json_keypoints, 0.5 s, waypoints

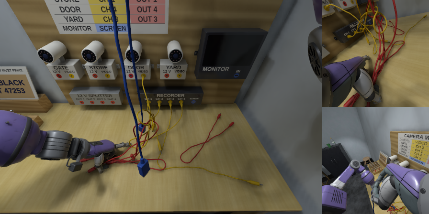R 365 44 542, -60 34 -72, 60 79 -13, 0, tips 18 39 107, 19 51 109, 7 45 62, -10 43 56. L 415 191 -7, -20 -12 -97, -81 58 9, 52, tips 17 -27 106, 26 -143 97, 6 -43 74, -10 -40 66. Base. Head 0 43. Camera 177 0 515, 74 0 -68, 0 -100 0
{"right": {"points": [436.8, 3.2, 628.8, 358.7, 36.6, 543.5, 370.7, 52.3, 541.0], "thumb": [17.9, 38.8, 106.9], "index": [19.3, 51.0, 108.6], "middle": [6.5, 44.9, 62.4], "ring": [-9.9, 43.0, 55.6]}, "left": {"points": [438.7, 205.1, 109.8, 386.1, 211.9, -3.6, 443.9, 170.2, -10.3], "thumb": [17.4, -26.7, 105.8], "index": [26.3, -143.2, 96.9], "middle": [6.3, -43.4, 74.1], "ring": [-10.1, -40.3, 66.1]}, "base": [0.0, 0.0, 0.000], "head": [-0.001, 0.742]}

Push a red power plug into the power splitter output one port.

{"right": {"points": [415.2, -27.0, 595.1, 332.4, -3.2, 511.0, 342.9, 13.5, 507.8], "thumb": [17.9, 44.8, 102.8], "index": [20.4, 44.0, 103.6], "ring": [-9.9, 42.7, 55.2]}, "left": {"points": [438.7, 205.2, 109.0, 386.3, 212.0, -4.5, 444.0, 170.4, -11.1], "thumb": [17.3, -27.2, 106.6], "middle": [6.3, -43.6, 73.7], "ring": [-10.2, -40.5, 65.3]}}
